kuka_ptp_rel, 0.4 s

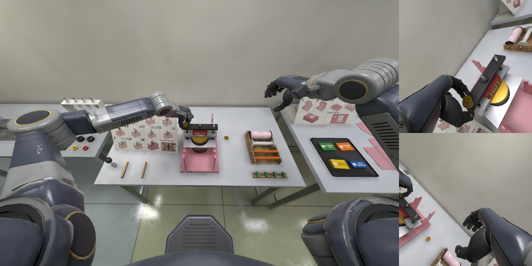R joints 74 82 -63 112 75 -69 20, 502 -270 1195, 24 7 -97, 93 25 25, 49, tips 15 15 124, 21 79 126, 4 79 126, -12 79 122, -27 81 109. L joints 33 84 -98 87 63 -50 38, 570 74 993, -2 0 -100, -90 44 1, 34, tips 15 -22 124, 23 -71 125, 6 -71 126, -10 -40 65, -21 -39 59. Torso joints 657. Base. Head 0 52. Camera 109 0 1511, 61 0 -79, 0 -100 0

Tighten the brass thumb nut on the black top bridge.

R: GRIP(48.9)
L: PTP_REL {A1 -11.65, A2 -1.29, A3 1.63, A4 -1.70, A5 -14.53, A6 -27.49, A7 47.02}
L: GRIP(33.7)
L: SET_ring({ring_x 0.8, ring_y -0.1, ring_z 1.0})
